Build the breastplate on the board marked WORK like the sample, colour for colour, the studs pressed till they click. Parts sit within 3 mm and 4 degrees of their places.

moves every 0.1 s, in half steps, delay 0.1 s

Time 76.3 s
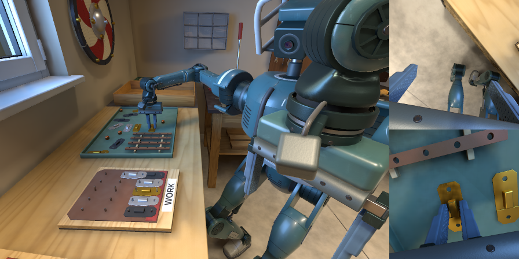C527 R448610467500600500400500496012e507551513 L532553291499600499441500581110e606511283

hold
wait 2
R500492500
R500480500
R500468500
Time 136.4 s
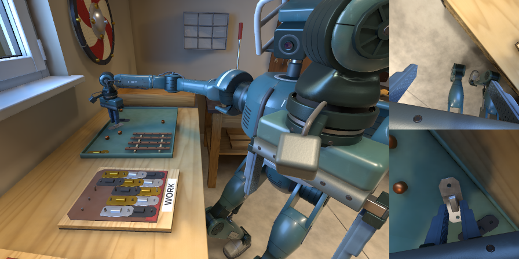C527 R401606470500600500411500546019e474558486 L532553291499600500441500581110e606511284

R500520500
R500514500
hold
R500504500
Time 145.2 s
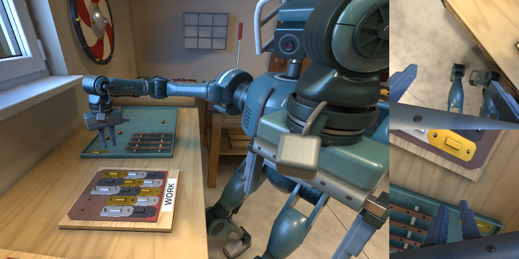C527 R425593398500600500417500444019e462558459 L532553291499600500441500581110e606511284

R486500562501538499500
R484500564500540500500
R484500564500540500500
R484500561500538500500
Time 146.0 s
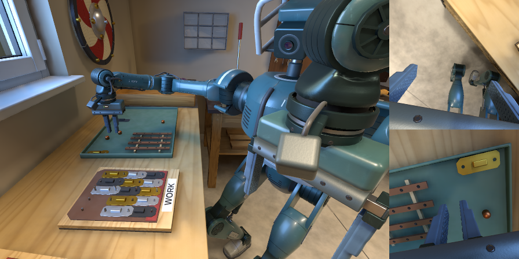C527 R418593424500600500400500499019e468557476 L532553291499600500441500581110e606511284

R484500561500538500500
R484500561500540500500
R484500561500540500500
R484500564500540500500
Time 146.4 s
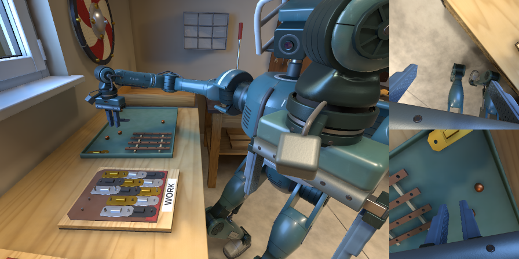C527 R415593437500600500404500528019e471557482 L532553291499600500441500581110e606511284

R486500562501538501500
R484500561501538501500
R484500561500538500500
R484500564500540500500
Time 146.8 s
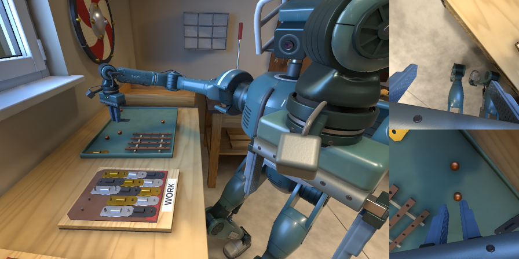C527 R412593450500600500416500554019e474556487 L532553291499600500441500581110e606511284

R484500564500540500500
R483500562500538500500
R483502562501540499500
R484502561501540499500
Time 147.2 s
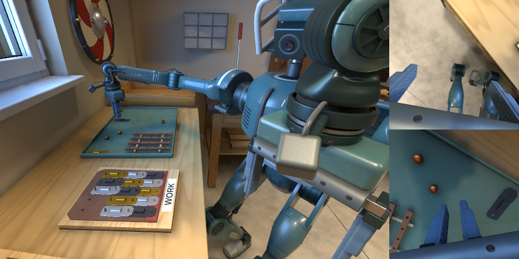C527 R408593464500600499434501575019e476556489 L532553291499600500441500581110e606511284

R486504562501540501500
R486506562501538501500
R484512561501538501500
R483518559500538500500
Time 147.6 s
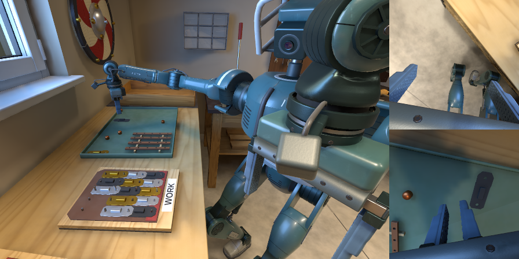C527 R405594477500600500459500591019e477556490 L532553291499600499441500581110e606511284

R486526554500538500500
R490534544500536500500
R491536531501532501500
R494532517501524501500
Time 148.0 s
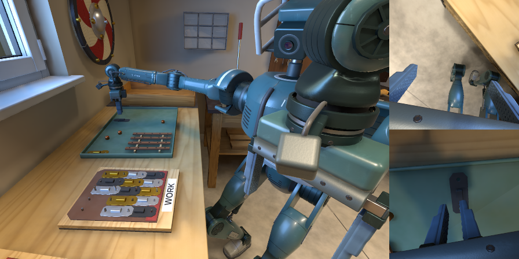C527 R403600487500600500485501599019e477556490 L532553291499600500441500581110e606511284

R500522506500514500500
R501510501500506500500
hold
hold
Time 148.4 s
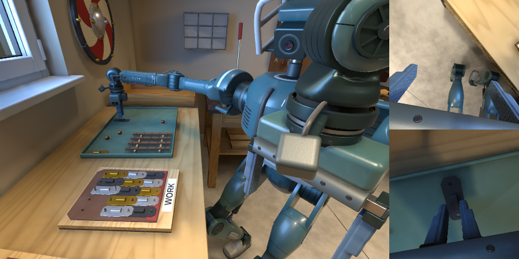C527 R402604489500600500495500600019e477557490 L532553291499600500441500581110e606511284

R499506501
R500516503500502500500
R501524501
R501524501
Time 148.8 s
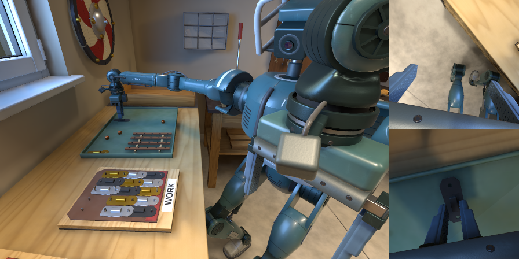C527 R402607489500600500495500600019e477558490 L532553291499600500441500581110e606511284

R500520500
R500512500
R500508500
hold
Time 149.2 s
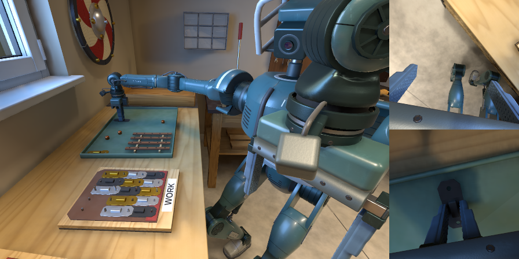C527 R402610489500600500495500600019e477558490 L532553291499600500441500581110e606511284

hold
R499500499500500500481
hold
R500500500
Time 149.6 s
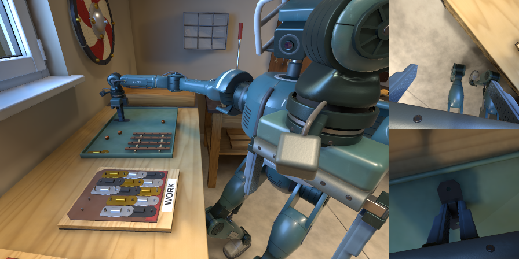C527 R402610489500600500495500600012e477559490 L532553291499600499441500581110e606511284

hold
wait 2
R500490500
R500480500
R500468500
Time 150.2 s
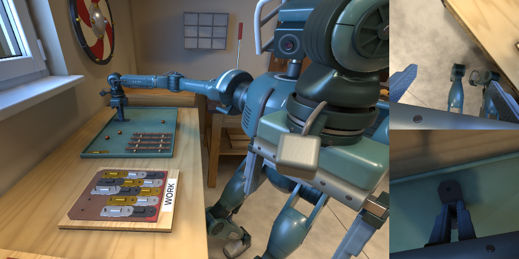C527 R402610489500600500495500600011e477559490 L532553291499600499441500581110e606511284

R500460500500498500500e499484501
R501454493500488500500
R504452482500476500500
R507456465501466499500
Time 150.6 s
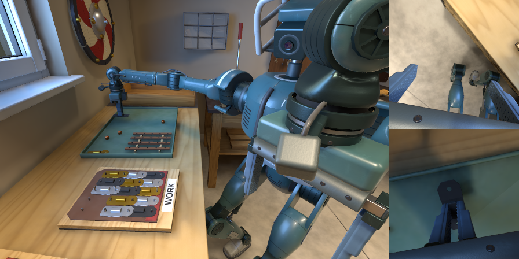C527 R403601488500600500490500599011e477555490 L532553291499600500441500581110e606511284

R511464449500462500500
R514474441500460500500
R516482436500460500500
R516490434499460499500
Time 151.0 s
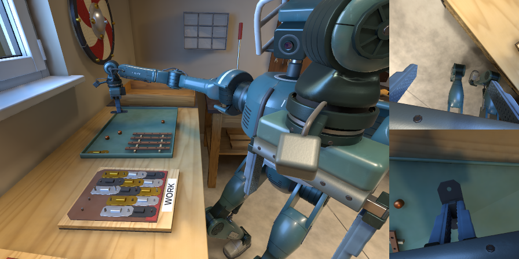C527 R405594479500600500466500594011e477555490 L532553291499600499441500581110e606511284

R516494431499460499500
R514496432499460499500
R516498434500460500500
R517500432500462500500
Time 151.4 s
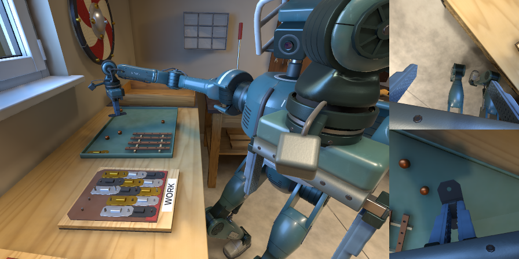C527 R408592465500600500440500580011e476555489 L532553291499600499441500581110e606511284

R517500432500462500500
R516500434499460499500
R516500434499460499500
R516500431500460500500
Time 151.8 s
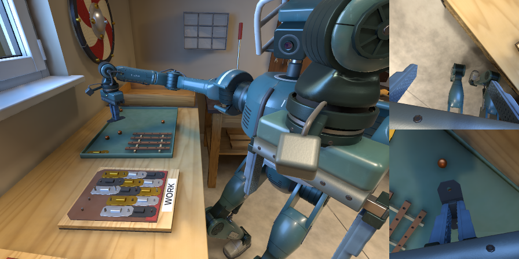C527 R411592451500600500420500560011e474556487 L532553291499600499441500581110e606511284

R516500434500462500500
R516500434499462499500
R516500434499460499500
R514500432500460500500
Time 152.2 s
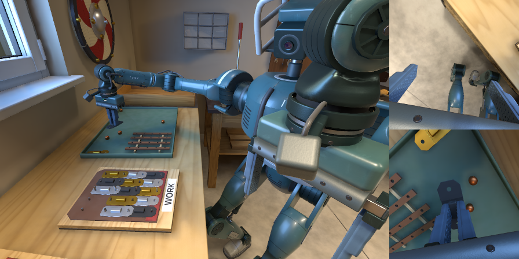C527 R415592436500600500406500534011e471556481 L532553291499600499441500581110e606511284

R516500434499462501500
R516500434499462501500
R516500434499460499500e483494466
R514500432500460500500
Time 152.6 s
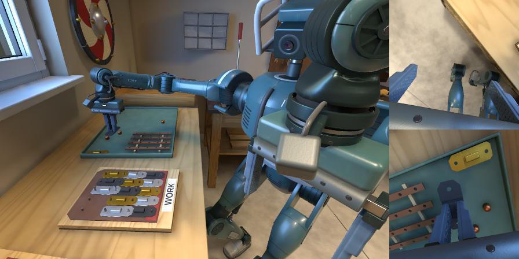C527 R418592422500600500400500506011e467557475 L532553291499600499441500581110e606511284

R514500432500460500500
R516500434500460500500
R516500434500462500500
R516500434500462500500
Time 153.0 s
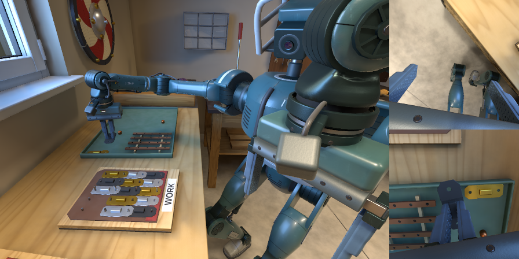C527 R421592406500600500404500473011e463557464 L532553291499600499441500581110e606511284

R516500434500460500500
R516500434497460500500
R516500434497462500500
R514500432500462500500
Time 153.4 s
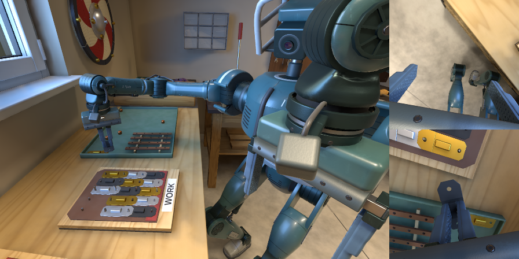C527 R424592394500600500414500449011e461557456 L532553291499600499441500581110e606511284

R516500431500460500500
R516500431500460500500
R516500434499460501500
R516500434499460501500
